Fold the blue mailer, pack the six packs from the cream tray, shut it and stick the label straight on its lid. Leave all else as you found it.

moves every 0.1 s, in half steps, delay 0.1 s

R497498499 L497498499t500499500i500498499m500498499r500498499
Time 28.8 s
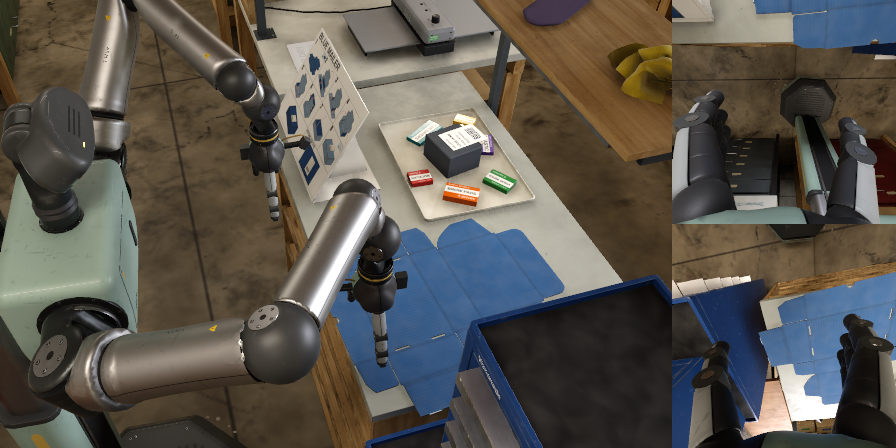C546 R513752429500600499481501598126t500425645i523574647m500574647r477574647e478673365 L461751520500600501519501402126t500576645i523426647m500426647r477426647e398646551

Lt500504497i500490495m500490495r500490495
Lt500491503i500490495m500490495r500490495
Lt500477507
hold
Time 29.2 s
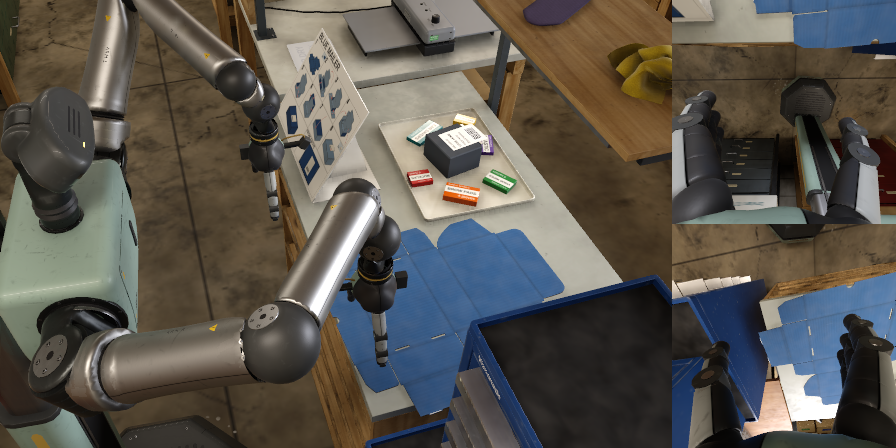C546 R513752429500600499481501598126t500425645i523574647m500574647r477574647e478673366 L460751520500600501519501402126t500573645i523418643m500418643r477418643e397646551

Lt500477506
Lt500477504
Lt500477502
Lt500476501
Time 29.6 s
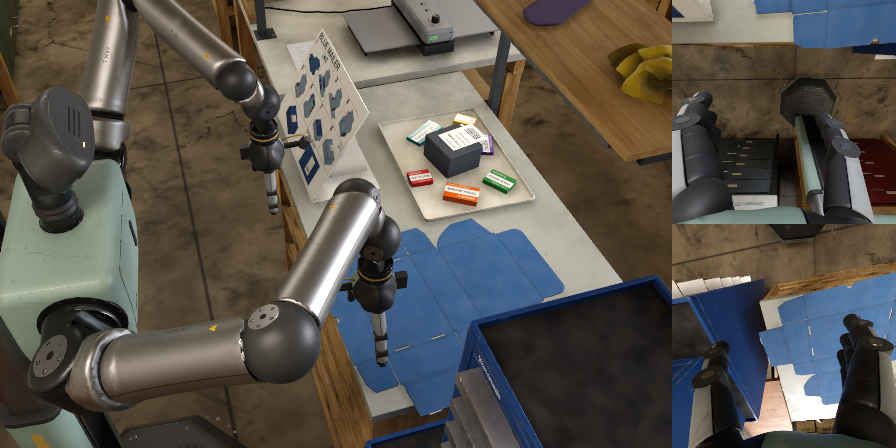C546 R513752429500600499481501598126t500425645i523574647m500574647r477574647e478673366 L460751520500600501519501402112t500546653i523416642m500416642r477416642e397646551

Lt500477499
Lt500482499
Lt500487498
Lt500491498
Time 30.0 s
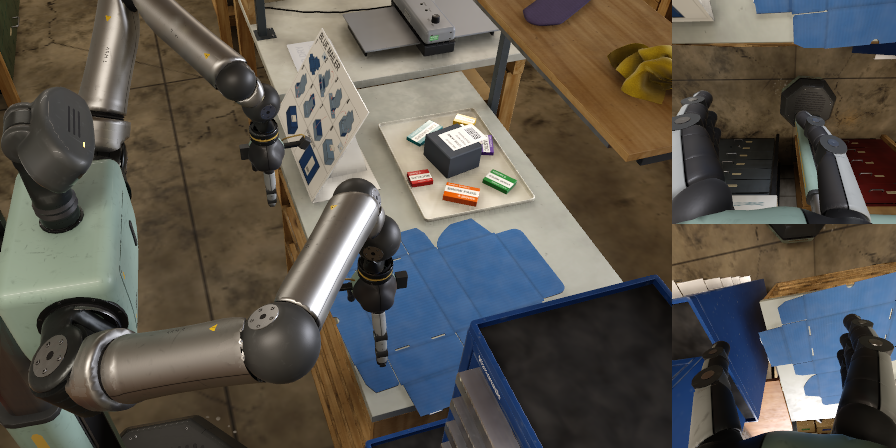C546 R513752429500600499481501598126t500425645i523574647m500574647r477574647e478673366 L460751520500600501519501402088t500522653i523416642m500416642r477416642e397646551

Lt500494498
Lt500494498
L498498497t500493497
Lt500491495
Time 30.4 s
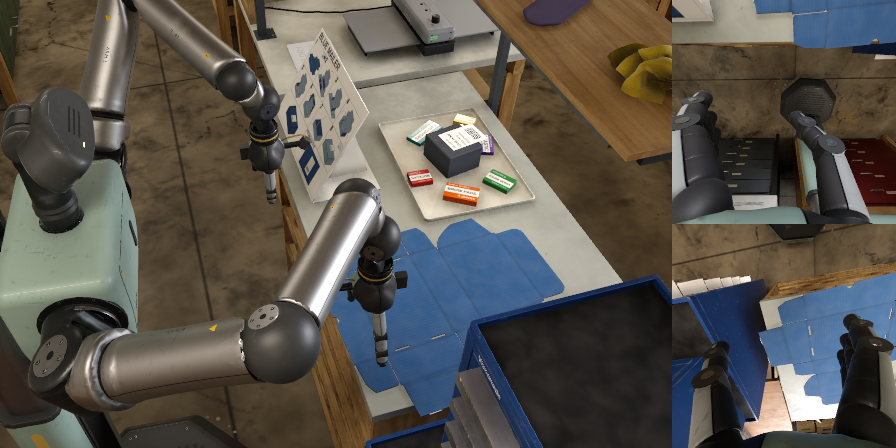C546 R513752429500600499481501598126t500425645i523574647m500574647r477574647e478673366 L460751520500600501519501402081t500515651i523416642m500416642r477416642e397646551

L496498498t500490494
L496498498t500491493
Lt500491493
Lt500491492
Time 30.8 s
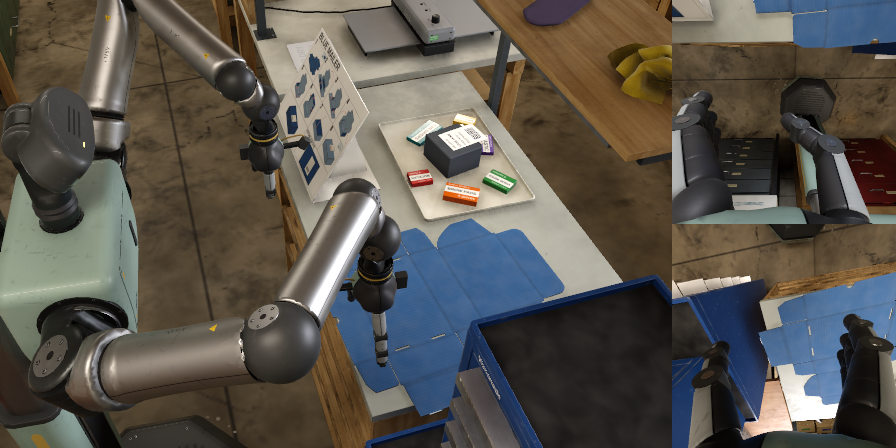C546 R513752429500600499481501598126t500425645i523574647m500574647r477574647e478673366 L460750520500600501519501402070t500504644i523416642m500416642r477416642e397646551

Rt500498498i500508497m500508497r500508497
Rt500501500i500511495m500511495r500511495
Rt500520507 Lt500498498
Rt500523507
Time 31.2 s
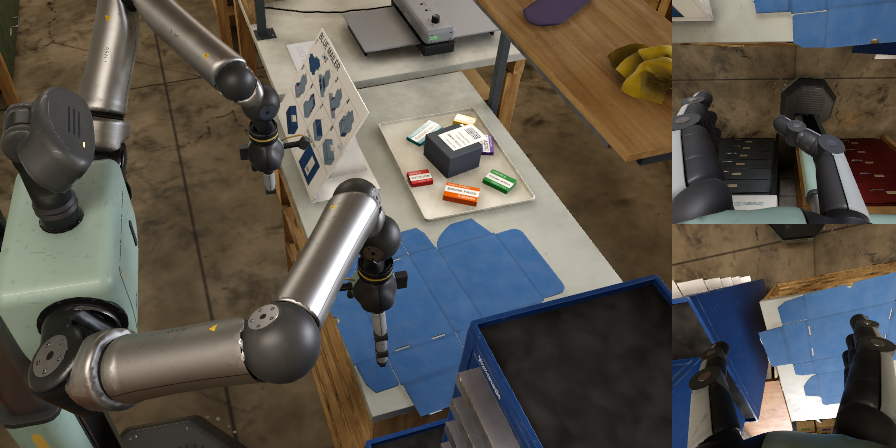C546 R513752429500600499481501598126t500425645i523581644m500581644r477581644e478673366 L460750520500600501519501402063t500497638i523416642m500416642r477416642e397646551

Rt500523507
Rt500523504
Rt500523503
Rt500524502
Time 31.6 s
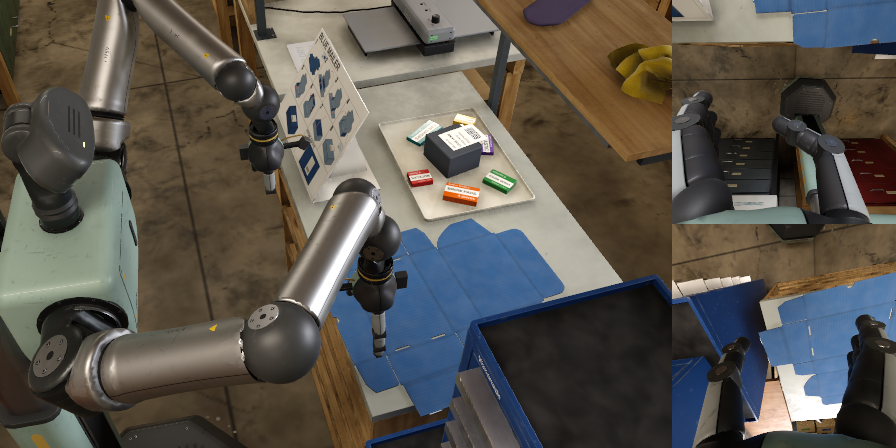C546 R513752429500600499481501598115t500452653i523584642m500584642r477584642e478673366 L460750520500600501519501402062t500496637i523416642m500416642r477416642e397646551

Rt500524500
Rt500518499
Rt500513499
Rt500509499
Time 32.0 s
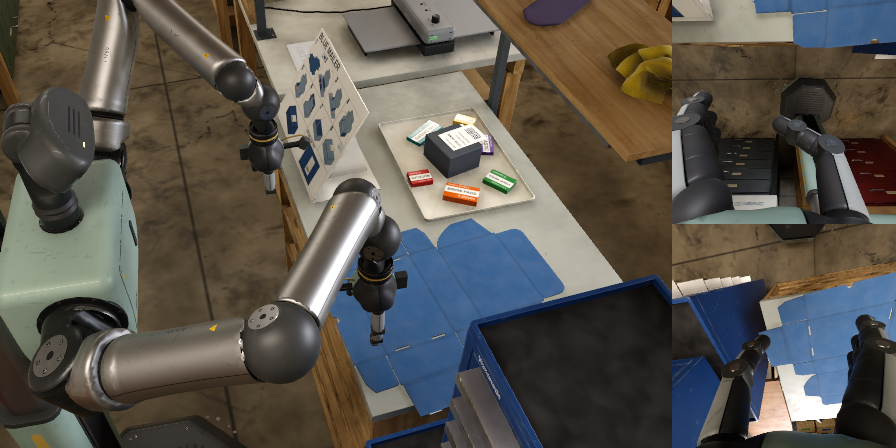C546 R513752429500600499481501598091t500476653i523584642m500584642r477584642e478673366 L460750520500600501519501402063t500496637i523416642m500416642r477416642e397646551

Rt500507498
hold
Rt500504498
R498498497t500507497
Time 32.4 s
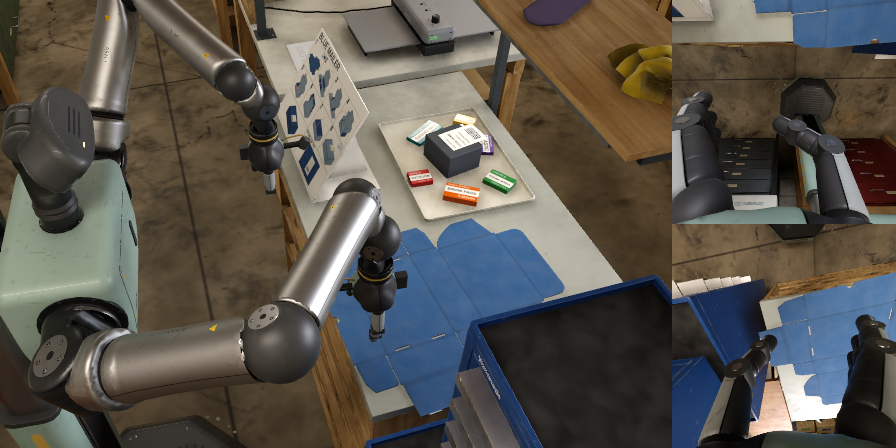C546 R513752429500600499481501598084t500483652i523584642m500584642r477584642e478673366 L460750520500600501519501402063t500496637i523416642m500416642r477416642e397646551

R495498496t500509495
Rt500510495
Rt500509494
Rt500509493
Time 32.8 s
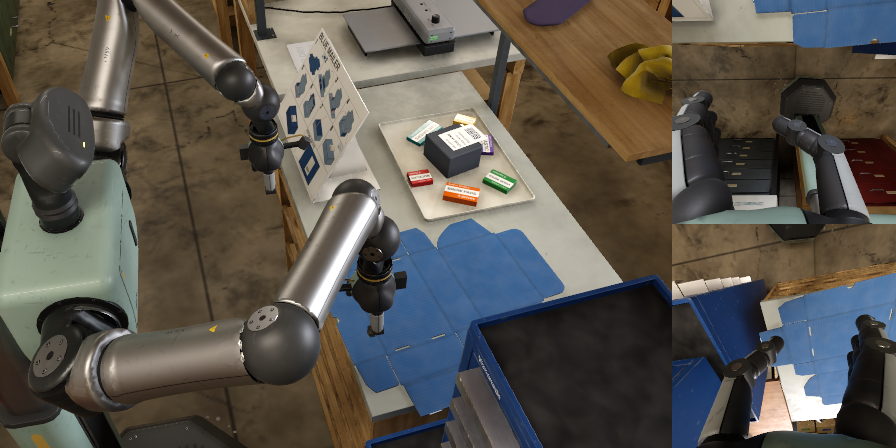C546 R513752429500600499481501598075t500492647i523584642m500584642r477584642e478673365 L460750520500600501519501402063t500496637i523416642m500416642r477416642e397646551

Rt500508493
R499494498t500508493 L497492499
R499480498t500505495e499482503 L497480499e504482500
R497464499e501464502 L499464498e506464499
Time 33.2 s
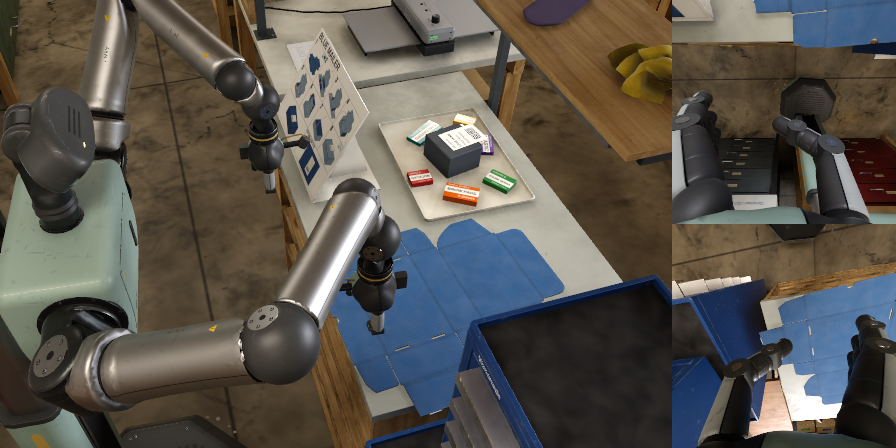C546 R513752429500600499481501598065t500502640i523584642m500584642r477584642e478673365 L460750520500600501519501402063t500496637i523416642m500416642r477416642e397646551

R496452498e500454504 L498452497e505454497
R496446498e500456504 L496446498e500456496
R499450498e500458504 L497450499e501458497
R497458499e502460503 L499456498e506460499
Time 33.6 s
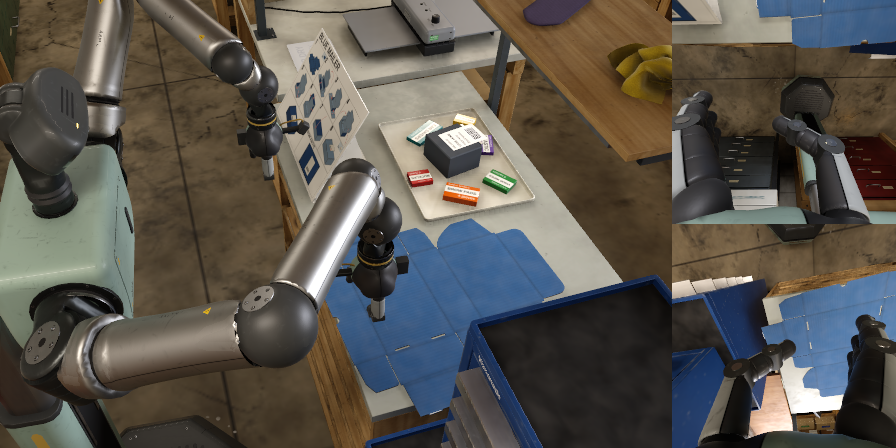C546 R513741429500600499481501598063t500504637i523584642m500584642r477584642e478663365 L460739520500600501519501402063t500496637i523416642m500416642r477416642e396637551

R497460499e502460503 L499458498e506460499
R499462498e502462503 L499460498e506460499
R498472497e506468501 L497472499e512464500
Re506484501 Le513480502
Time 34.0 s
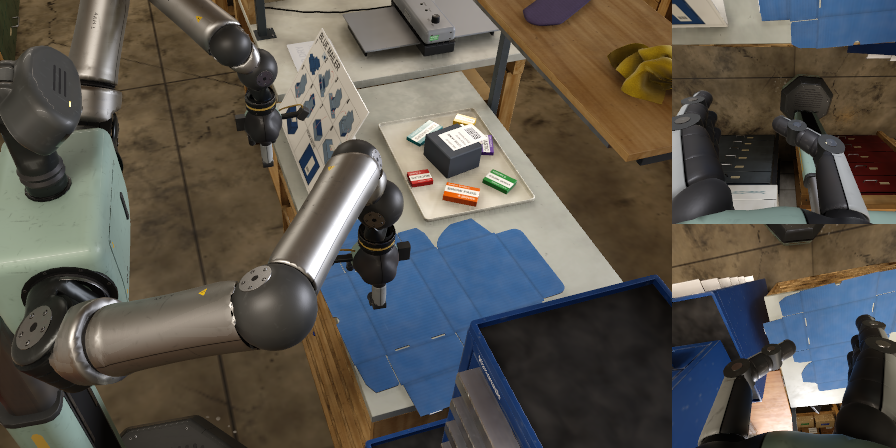C546 R513733429500600499481501598063t500504637i523584642m500584642r477584642e477654365 L460731520500600501519501402063t500496637i523416642m500416642r477416642e396629551

hold
hold
hold
R497496499
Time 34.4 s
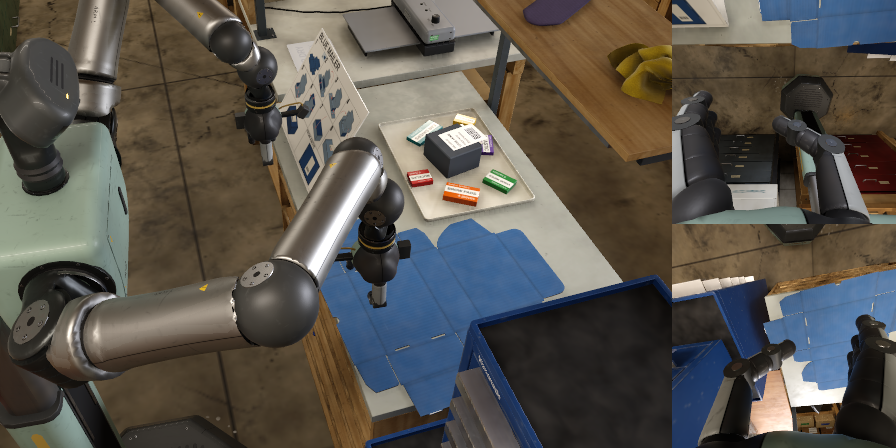C546 R513732429500600499481501598063t500504637i523584642m500584642r477584642e478652365 L460730520500600501519501402063t500496637i523416642m500416642r477416642e397626551

B500500502
B501498512
B503496529
B504493546
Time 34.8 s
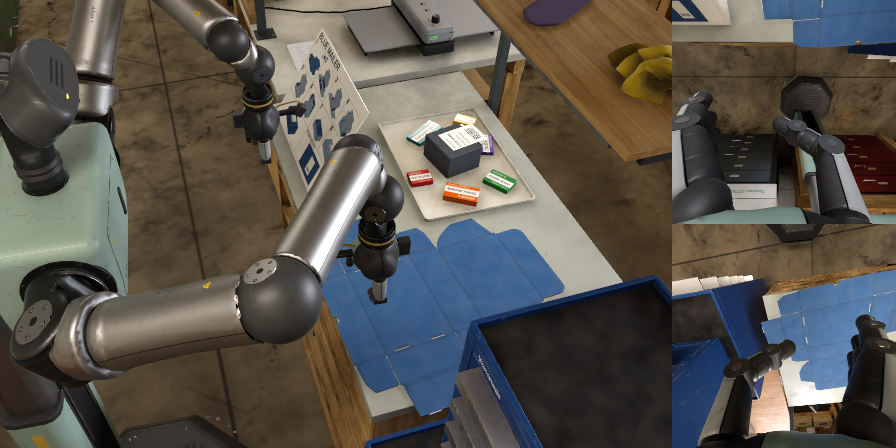C546 R513732432500600499479501598063t500504637i523584642m500584642r477584642e479652366 L458730522500600501521501402063t500496637i523416642m500416642r477416642e396626551

B504492555
B504492554
B504494544
B503496528
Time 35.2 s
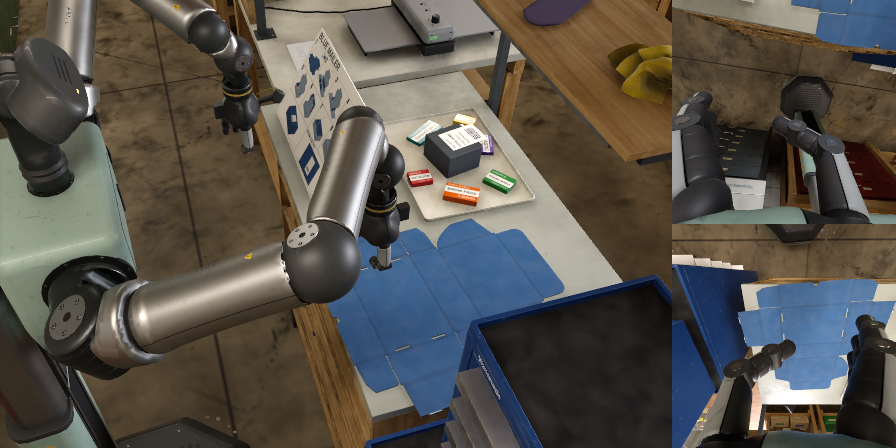C546 R515732451500600499464501593063t500504637i523584642m500584642r477584642e491652380 L447730531500600501536501407063t500496637i523416642m500416642r477416642e381626551

hold
hold
hold
hold
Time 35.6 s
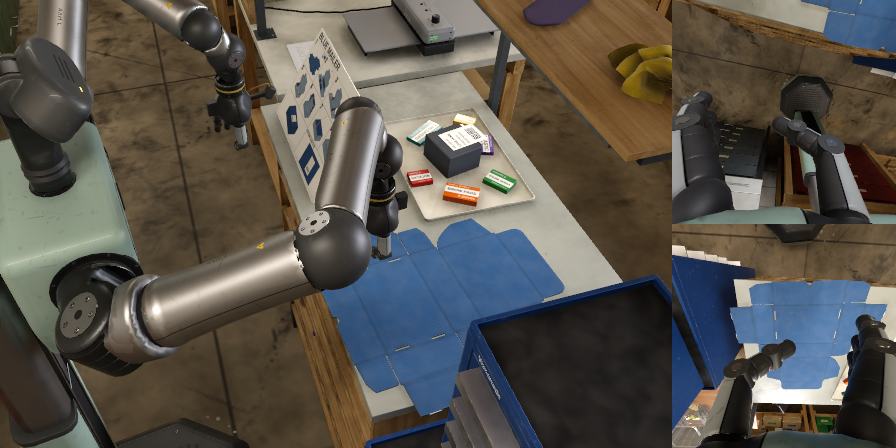C546 R515732455500600499461501592063t500504637i523584642m500584642r477584642e494652385 L444730533500600501539501408063t500496637i523416642m500416642r477416642e376626550

hold
hold
R506534471507502503500e505512462
R512568443515502505500e515542421
R515582430519502507500e515562399
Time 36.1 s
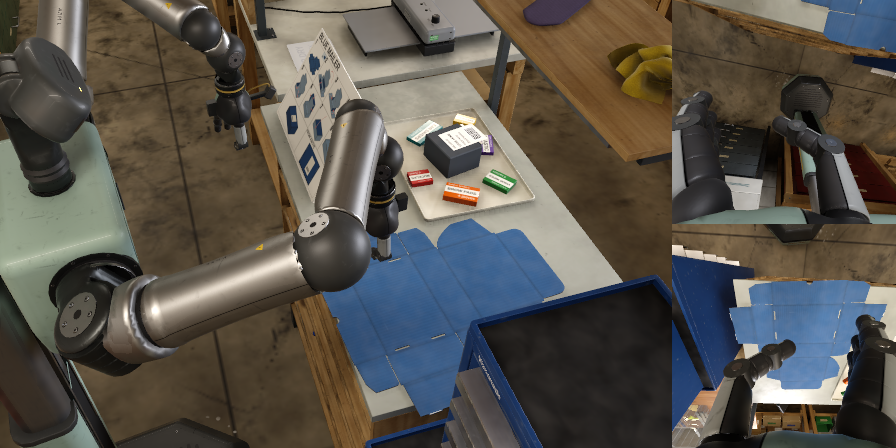C546 R515735453500600501462499592063t500504637i523584642m500584642r477584642e494653382 L444730534500600501539501408063t500496637i523416642m500416642r477416642e376626550

R515582430519504507500e509566403
R515582432519504507500e500564408
R514582435519502507500e493562413
R512580436518502506500
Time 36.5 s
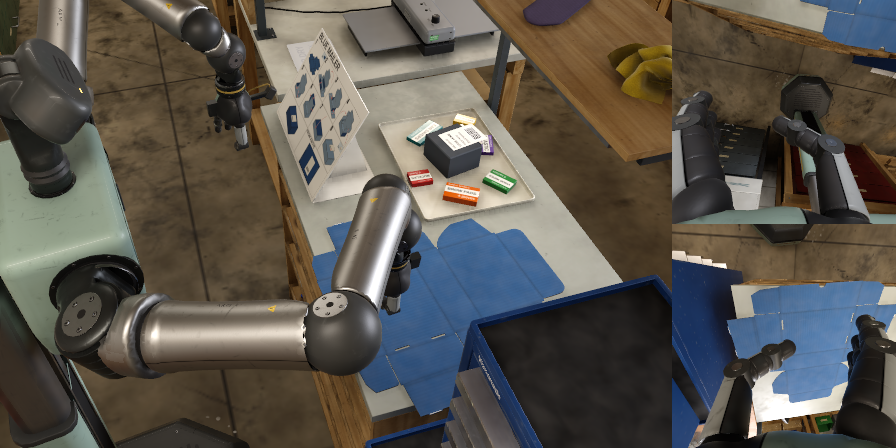C546 R519753439494599514464484592063t500504637i523584642m500584642r477584642e496666361 L444730533500600501539501408063t500496637i523416642m500416642r477416642e376626550

R514580435518504506500
R514582435518504506500
R514574439518502506500
R509546461511502503500
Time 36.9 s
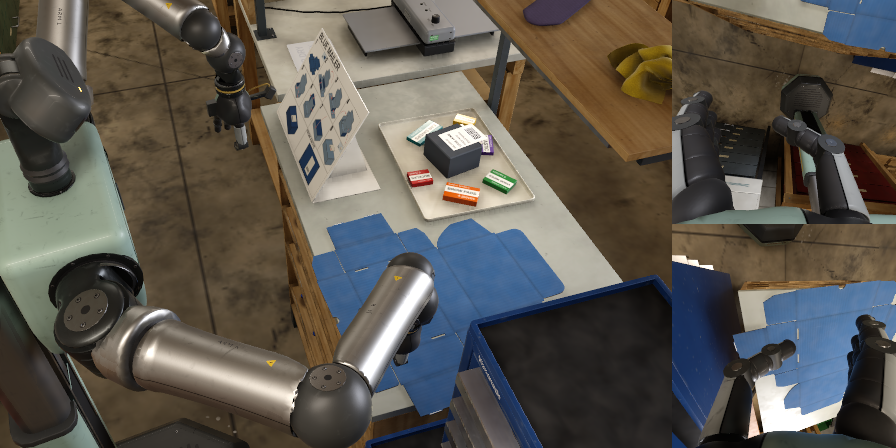C546 R522771425490596527467471590063t500504637i523584642m500584642r477584642e493679345 L444730533500600501539501408063t500496637i523416642m500416642r477416642e376626550

R502514487
hold
hold
hold
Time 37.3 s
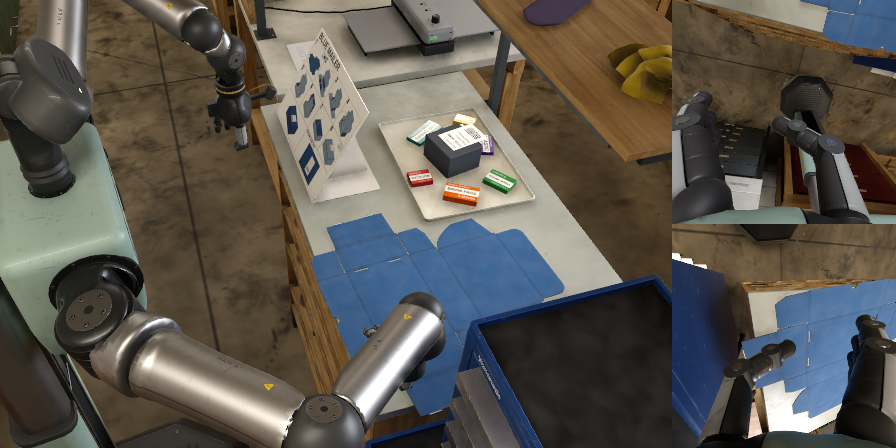C546 R524777420488594532468466589063t500504637i523584642m500584642r477584642e491683340 L444730533500600501539501408063t500496637i523416642m500416642r477416642e376626550

hold
R498498501
R498496504
hold
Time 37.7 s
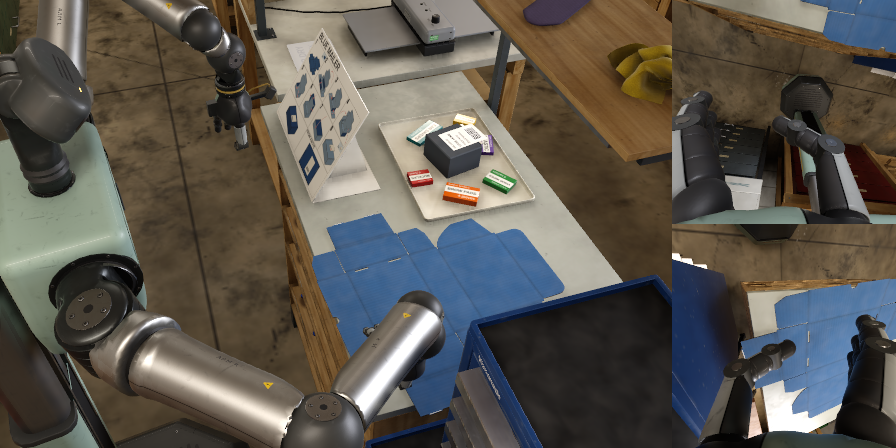C546 R524777421489594532468466589063t500504637i523584642m500584642r477584642e491683340 L444730533500600501539501408063t500496637i523416642m500416642r477416642e376626550

hold
hold
hold
L498498501500498500500
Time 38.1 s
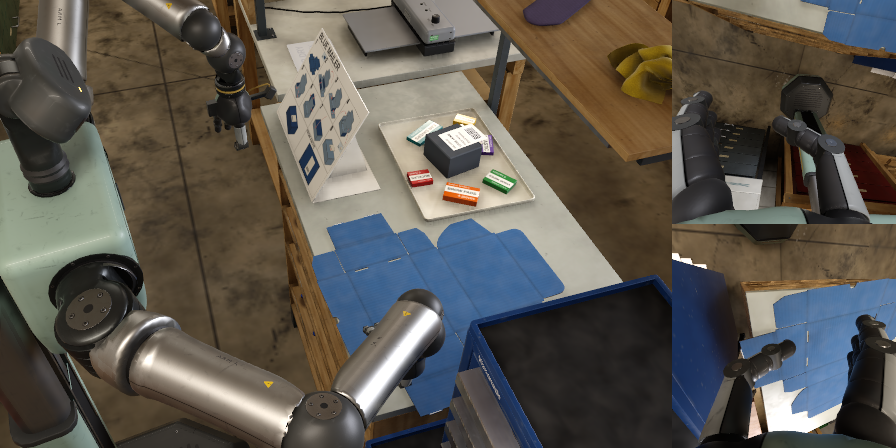C546 R524777421489594532468466589063t500504637i523584642m500584642r477584642e491683340 L444730533500600501539501408063t500496637i523416642m500416642r477416642e376626550

L497496507499494498500
L498494515498488497500
L499490524499480494500
L497488533498474492500e472506508
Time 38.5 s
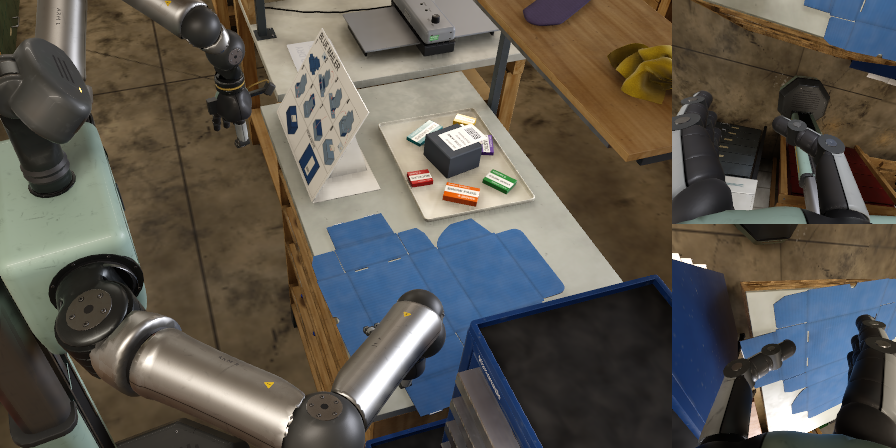C546 R524777421489594532468466589063t500504637i523584642m500584642r477584642e491683340 L444729535502600500545499411063t500496637i523416642m500416642r477416642e375627551

L495486541495468491500e463508509
L495484545494462490500e457514515
L494486551491456489500e452520518
L490488556488450488500e449526520
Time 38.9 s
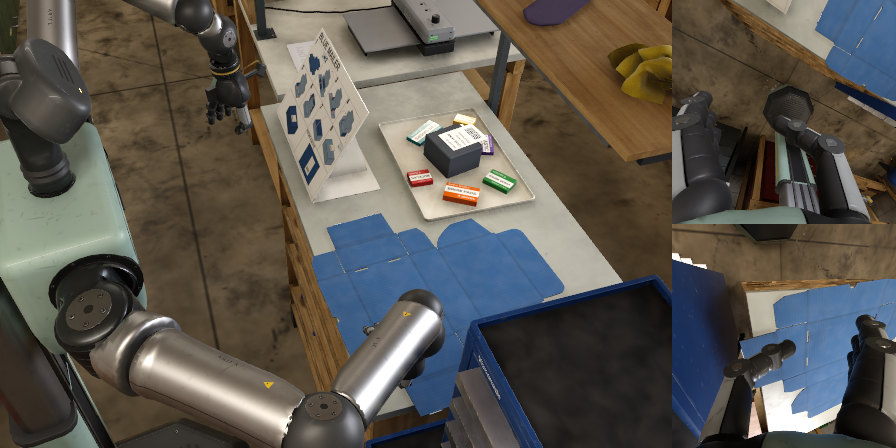C546 R524777421489594532468466589063t500504637i523584642m500584642r477584642e491683340 L444726544509600497566492426063t500496637i523416642m500416642r477416642e366629554

L487490559485446488500e443532521
L486494561483444487500e442540524
L483500560478440488500e442546524
L482506558475438490500e445554525
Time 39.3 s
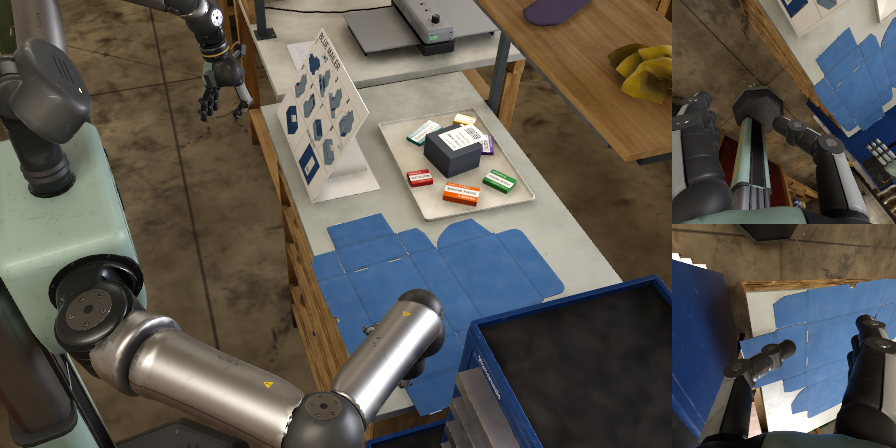C546 R524777421489594532468466589063t500504637i523584642m500584642r477584642e491683340 L442725557521597491589477460063t500496637i523416642m500416642r477416642e353637558

L481516554470438490500e448564527
L484524547467438492500e454572528
L490534541464436494500e458578528
L496544531460438496500e470586528
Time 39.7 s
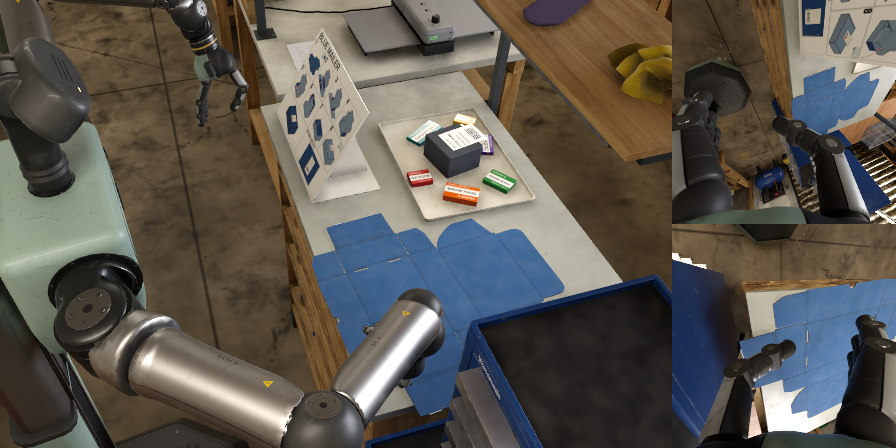C546 R524777421489594532468466589063t500504637i523584642m500584642r477584642e491683340 L439729568535592481594467511063t500496637i523416642m500416642r477416642e340651564

L503552520457442498500e482590528
L510558505454446502500e493594528
L523564491452450506500e511600529
L533566477452456510500e522594529
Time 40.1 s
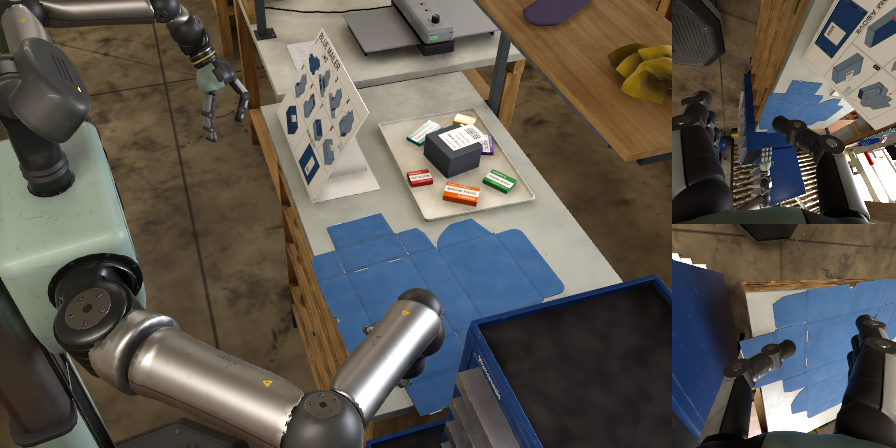C546 R524777421489594532468466589063t500504637i523584642m500584642r477584642e491683340 L441741571546583469578479559063t500496637i523416642m500416642r477416642e335670569

L543566467453460515500e538592528
L552566454452464518500
R498500497 L557562444456470520500e560582522
L559558436461474524500e569570516
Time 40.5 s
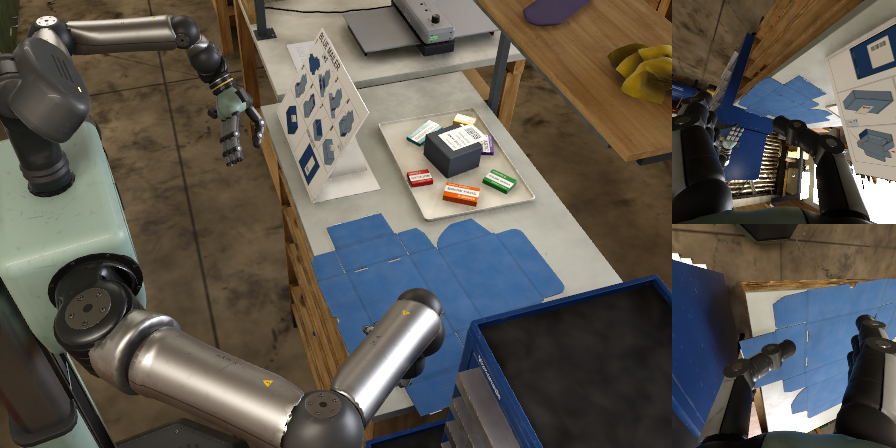C546 R524777421489594532468466589063t500504637i523584642m500584642r477584642e491683340 L451756563548574454557513581063t500496637i523416642m500416642r477416642e342689575

L562550429466478528500e585556516
L560542426471482529500e590542513
L557540425477486531500e593530506
L555536426482486532500e598522503
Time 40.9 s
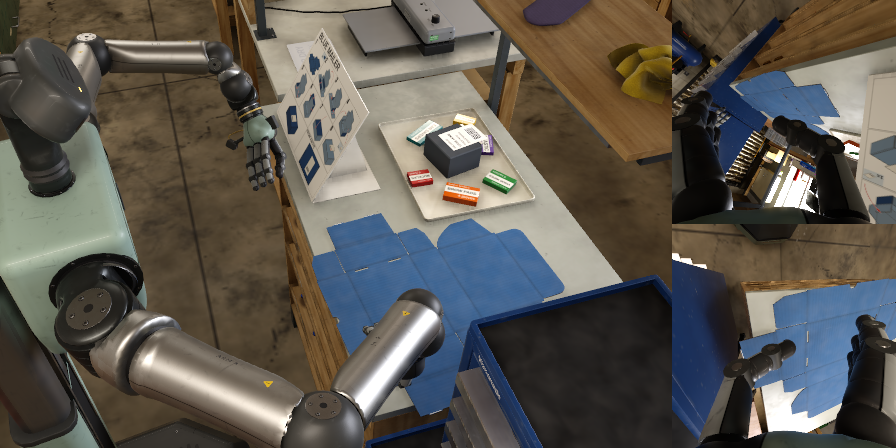C546 R524777421489594532468466589063t500504637i523584642m500584642r477584642e491683340 L465767548541571443538544581063t500496637i523416642m500416642r477416642e358702578

L551530434488488533500e600506499
L545524440495488534500e598492496
L540520450501488532500e590486489
L535518457504488530500e585480485
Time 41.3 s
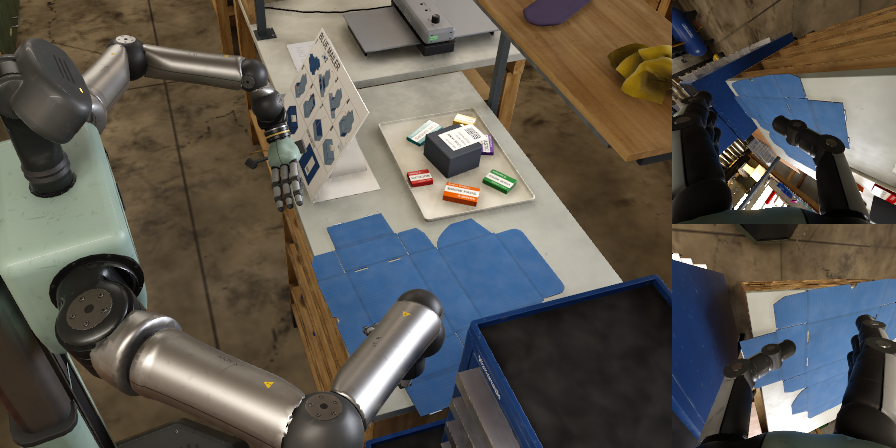C546 R524777421489594532468466589063t500504637i523584642m500584642r477584642e491684340 L476774534528575440518557580063t500496637i523416642m500416642r477416642e379703578

L530514468508490528500e587472484
L527510479511488526500e575464480
L524506490514488522500e566464478
L521504496514488519500e562464478
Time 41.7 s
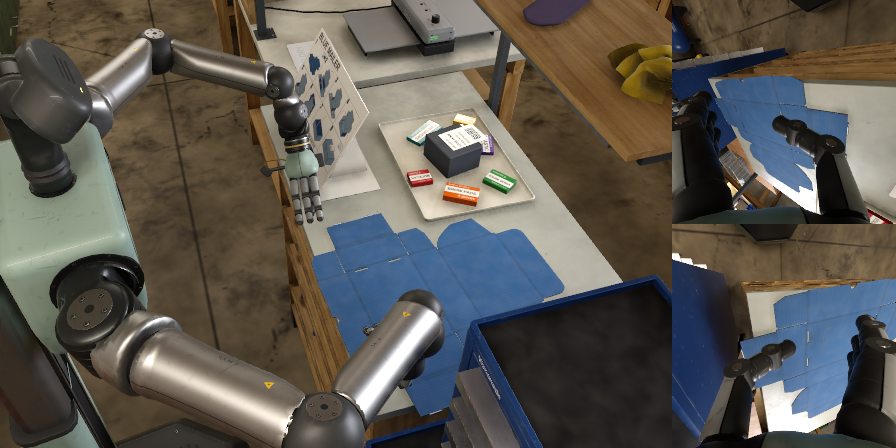C546 R524777421489594532468466589063t500504637i523584642m500584642r477584642e491683340 L483777529517583447499554584063t500496637i523416642m500416642r477416642e396697576

L517502501515488517500e554466481
Re503496505 L516498507516488514500e547464481
L513494510516488511500e539466483
L510496513514490508500e532474480
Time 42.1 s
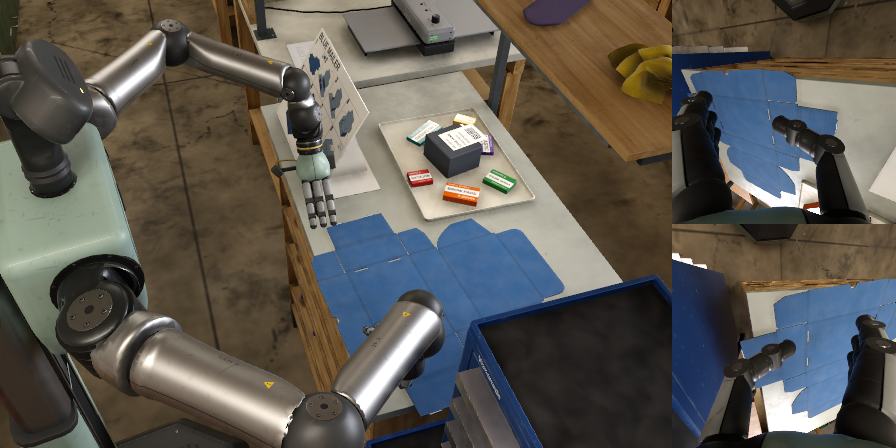C546 R524777421489594532468466589063t500504637i523584642m500584642r477584642e491683340 L487777530511590458485543589063t500496637i523416642m500416642r477416642e407690572

L506496510511492507500e529476482
L505494509508494505500e525482483
L504496507507496503500e517488490
L500498504
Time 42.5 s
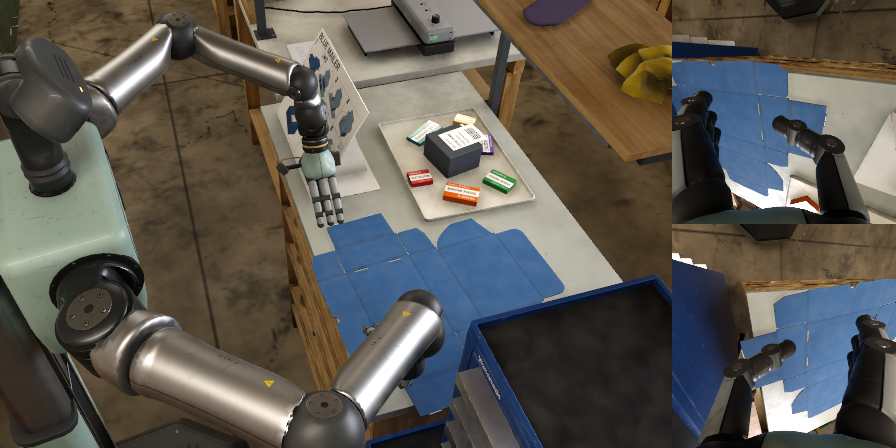C546 R524777421489594532468466589063t500504637i523584642m500584642r477584642e491683340 L489777533509593466477535591063t500496637i523416642m500416642r477416642e412684569

hold
hold
hold
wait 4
R499540503 L492542498500494500500
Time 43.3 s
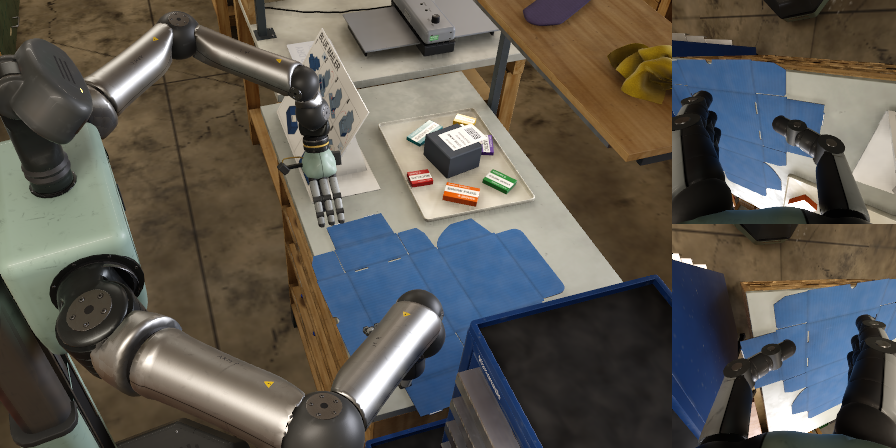C546 R524777421489594532468466589063t500504637i523584642m500584642r477584642e491683340 L489777533508594467477534591063t500496637i523416642m500416642r477416642e413683568

R501584506 L487584498500488500500
R503604505e522542531 L484602501500486500500
R503594505e519540531 L488592500500488500500
R499570503e512536523 L489572497502492499500
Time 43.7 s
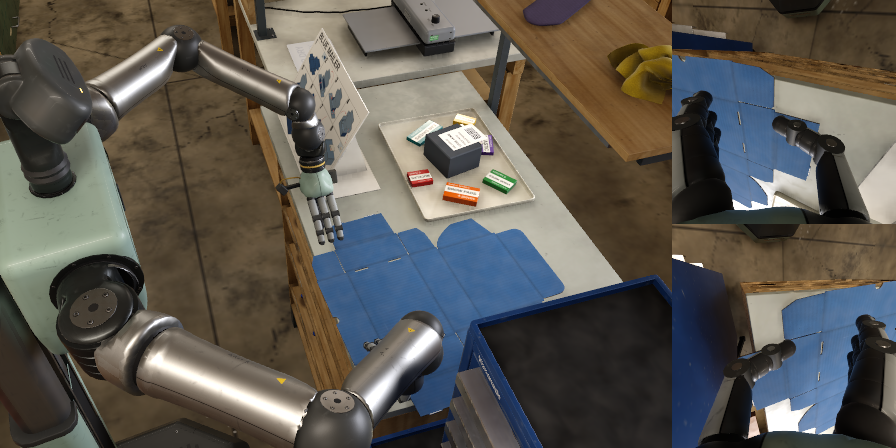C546 R525794422488594532468466589063t500504637i523584642m500584642r477584642e494689344 L487794533510594467470534589063t500496637i523416642m500416642r477416642e412691569

R497546499502500499500e508524516 L492546495
R497530499 L495528496
R496524500 L497524499
R498514501 L498514501
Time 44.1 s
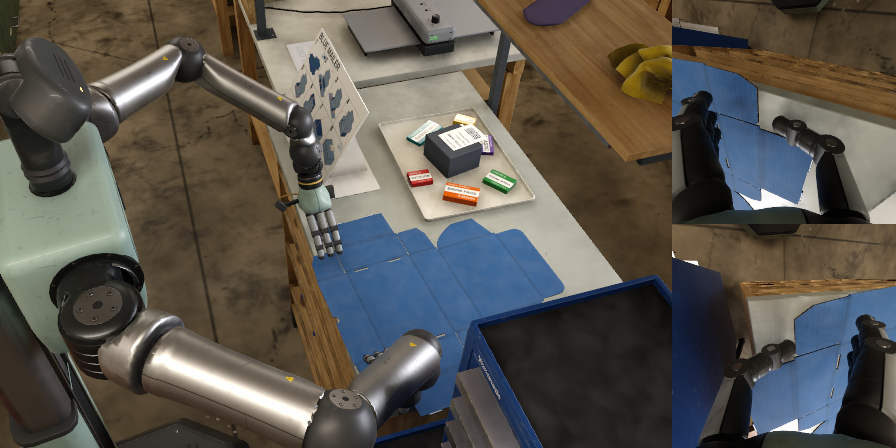C546 R524804422488594532468466588063t500504637i523584642m500584642r477584642e495694348 L486804533512594468468534589063t500496637i523416642m500416642r477416642e413698568

hold
hold
R498500501t500498501 L499502498t500501500
R498502501 L499504498
Rt500498500 Lt500501499
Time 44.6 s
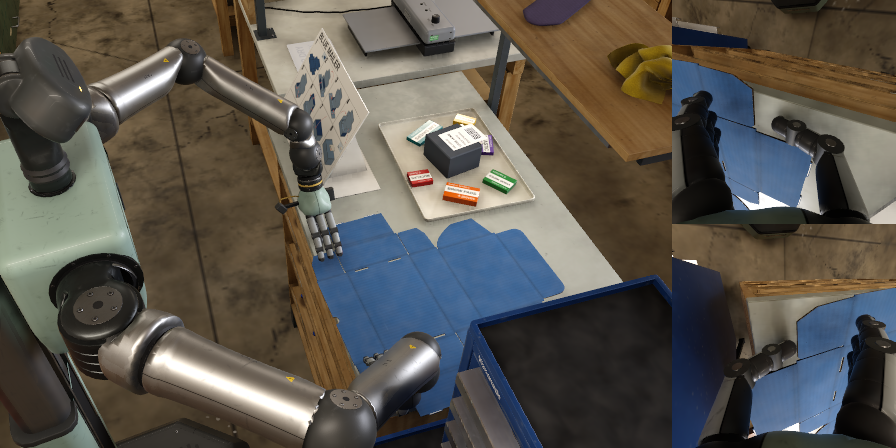C546 R525806422488594532468466588062t500505636i523584642m500584642r477584642e495696348 L486805533512594468468534589062t500495636i523416642m500416642r477416642e414699568

Rt500498499 Lt500501499
Lt500501499
Rt500499499
Rt500500499 L497498499t500500499
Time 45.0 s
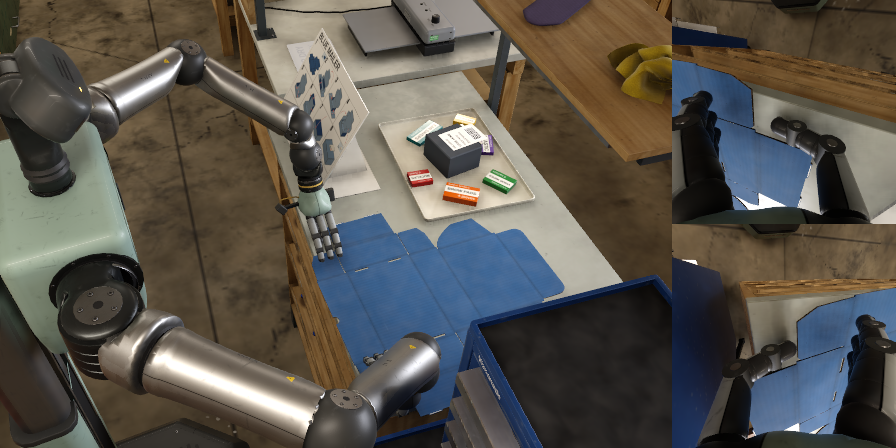C546 R525806423488594532468466588062t500504635i523584642m500584642r477584642e495696348 L486806533512594468468534589061t500495634i523416642m500416642r477416642e414699568

R497498502t500502500 L497496499t500499500
R496496505 L498492501t500499501
R494494509t500500502 Lt500500502
R493494511t500499503 L500494500t500501502
R491496515 L501496502t500501502
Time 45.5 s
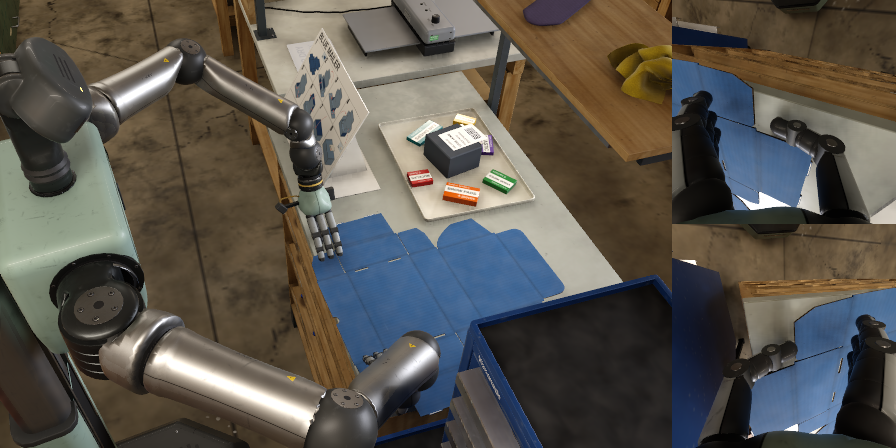C546 R524806424488594532468466588061t500505635i523584642m500584642r477584642e496696349 L486805533512594468468534589061t500494634i523416642m500416642r477416642e414699568

R487498517 L504496502
R484500517 L503498501t500501501
R483500515t500501498 L503498501
R483498515t500501497 L503498501
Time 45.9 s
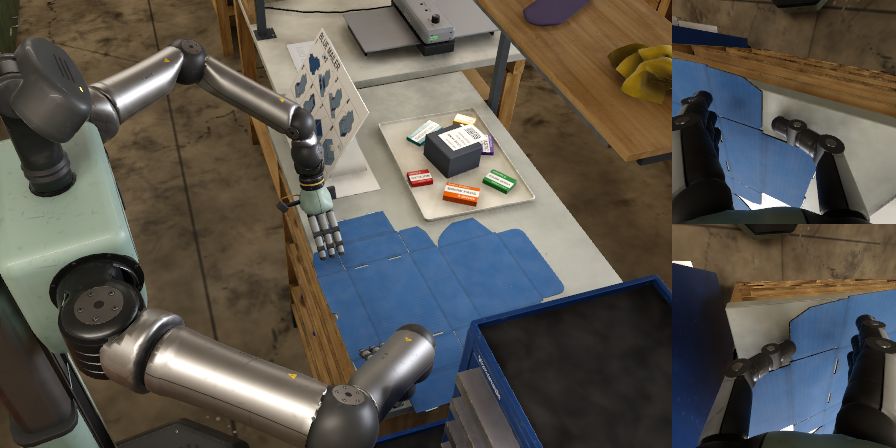C546 R522805427488594532468466588062t500504637i523584642m500584642r477584642e496696350 L487805533512594468468534589062t500496636i523416642m500416642r477416642e414699567

R486498516t500500497 L501498502
R492498510t500500497
Rt500500499 L498500501
R497498499t500499502
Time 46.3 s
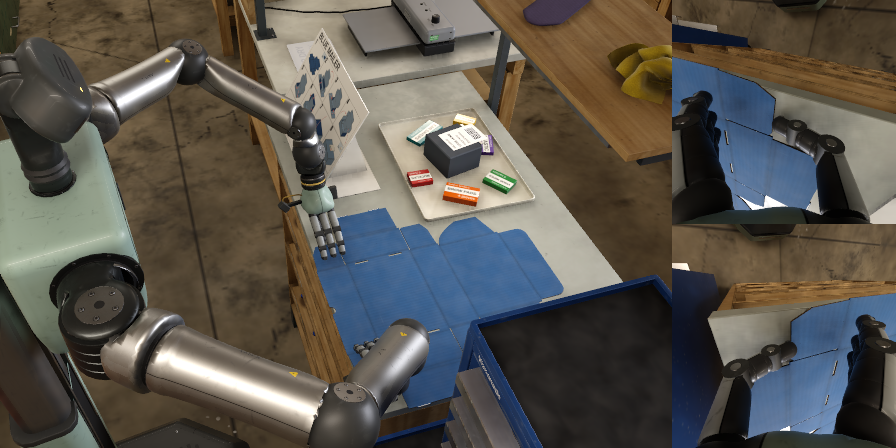C546 R520805430488594532468466588062t500505634i523584642m500584642r477584642e497697351 L488805533512594468468534589062t500496637i523416642m500416642r477416642e415699567

hold
Rt500499503
Rt500500502
Rt500501501
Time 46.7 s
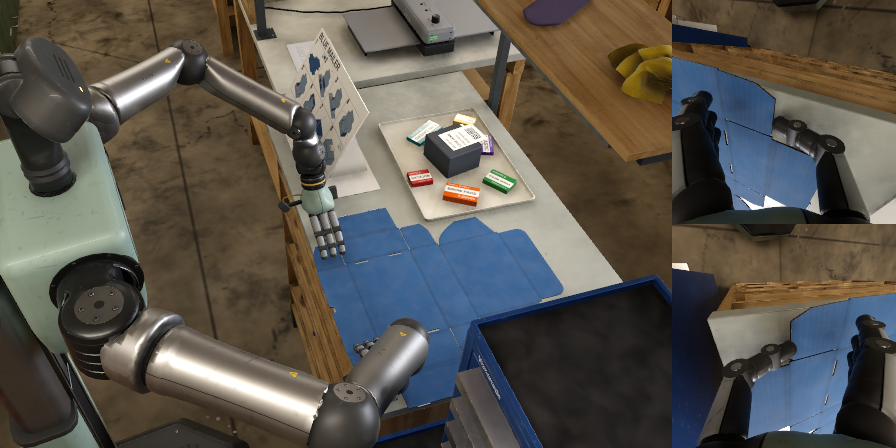C546 R520805430488594532468466588062t500505636i523584642m500584642r477584642e496697351 L488805534512594468468534589062t500496637i523416642m500416642r477416642e415699567

R499502498t500502500
Rt500501499
R497500499t500500498
Rt500498499
Rt500497500
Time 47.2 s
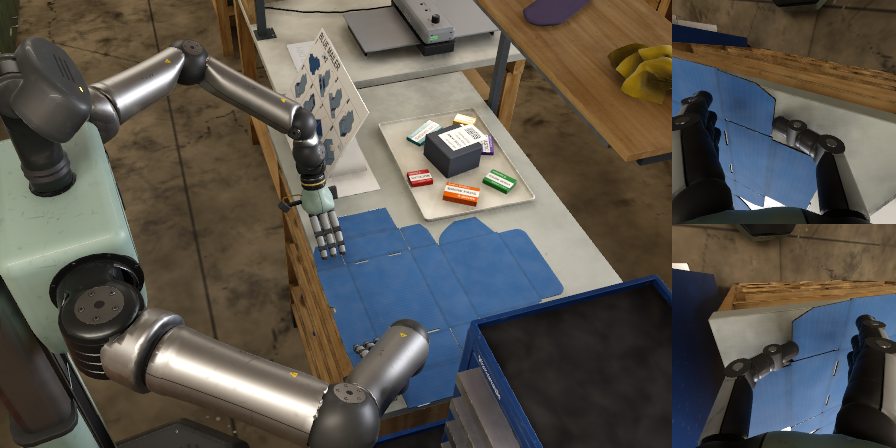C546 R520806430488594532468466588060t500507634i523584642m500584642r477584642e496697351 L488805534512594468468534589062t500496637i523416642m500416642r477416642e415699567

R498498501500502500500t500497502 L501498497500502500500
R498498504500506500500 L503498493500504500500
R494498506500508500500t500499502 L504498491500508500500
R494498506500508500500t500501501 L504500491500508500500
R496498505500506500500t500503500 L502500492500506500500
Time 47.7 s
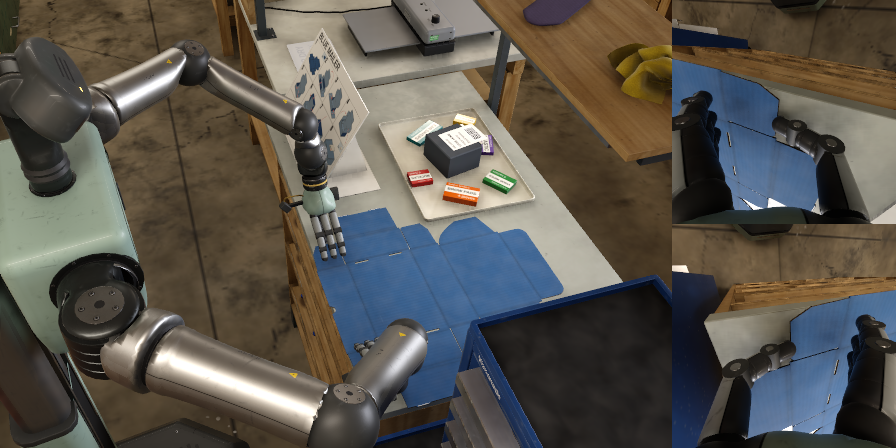C546 R519806431489594533471466590063t500504636i523584642m500584642r477584642e496697351 L489805533511594468471534590062t500496637i523416642m500416642r477416642e416699566

R496500505t500505498 Lt500499500
Rt500506497 L500500493t500496498
Rt500506496 Lt500494497
Rt500506495 Lt500492495
R497498502 L499500498t500490494
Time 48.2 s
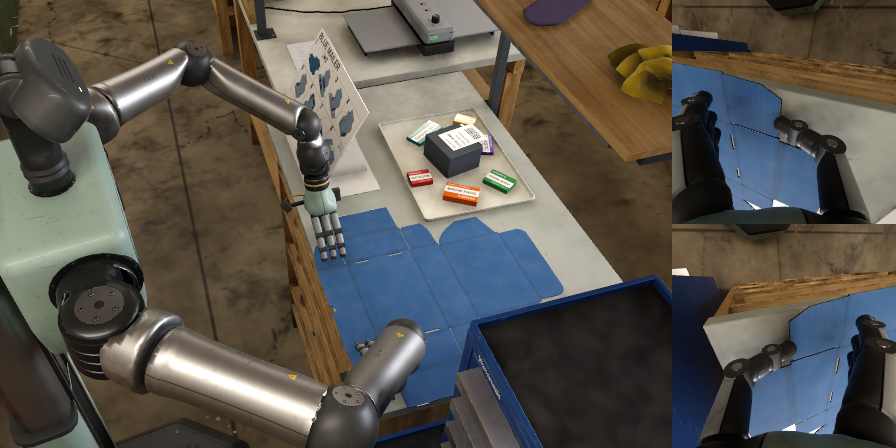C546 R519806430490594533474466590062t500505636i523584642m500584642r477584642e496697351 L489805532509594468473534590064t500498637i523416642m500416642r477416642e418699565

R500496496 L498500504t500490493
R501498490 L495500508t500490493
R499502491t500503497 L494502506t500494495
R498504497t500500499 L497504502t500500499
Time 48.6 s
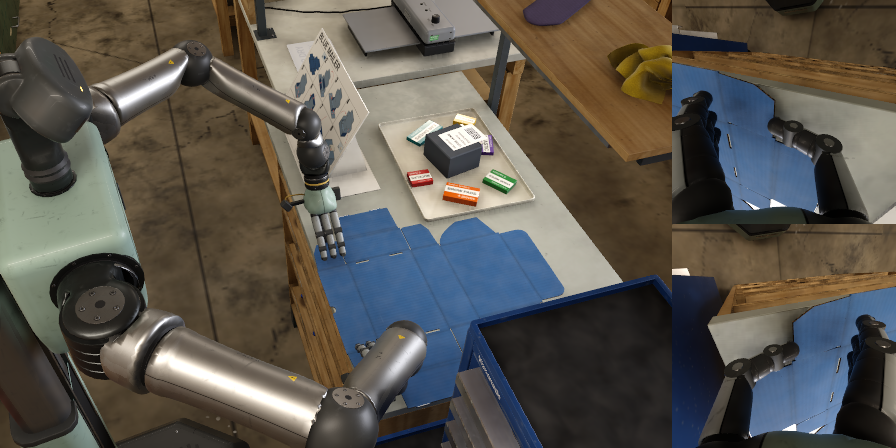C546 R520806429490594533474466590059t500508633i523584642m500584642r477584642e496697350 L489805533509594467474534590057t500490633i523416642m500416642r477416642e417699566

R499504506t500496503 L499504494t500506504
R496502512 L502500487t500507505
R494498513 L502498485
R493498511t500497502 L501498490t500503501
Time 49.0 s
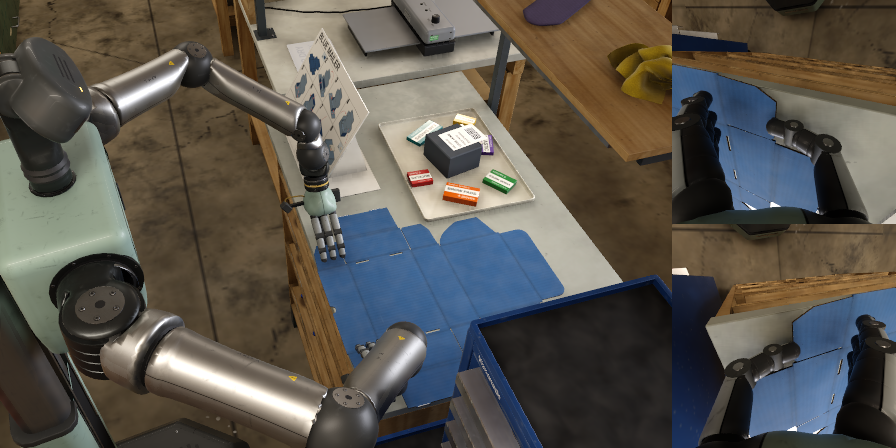C546 R519806430490594533474466590059t500508633i523584642m500584642r477584642e496698350 L489806532510594467473534590058t500491633i523416642m500416642r477416642e417699565

Rt500497501 L499500494t500502498
Rt500497499 Lt500504499
R497502502t500498498 Lt500505499
Lt500503499
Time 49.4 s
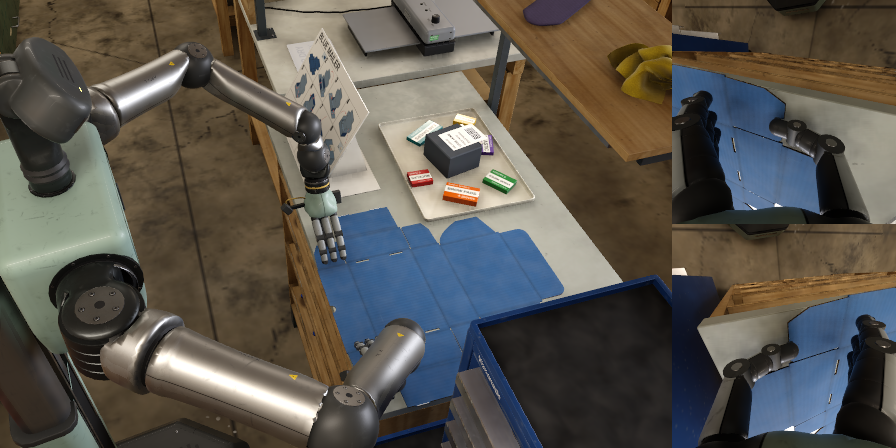C546 R519806431490594533474466590060t500506632i523584642m500584642r477584642e496698351 L490806531510594467473534590060t500494632i523416642m500416642r477416642e418699565

Rt500499500 Lt500501500
R497496499t500501502 L497494499t500498500
R497492499t500502503 L497492499t500495501
R497490499t500504503 L498492501t500497503
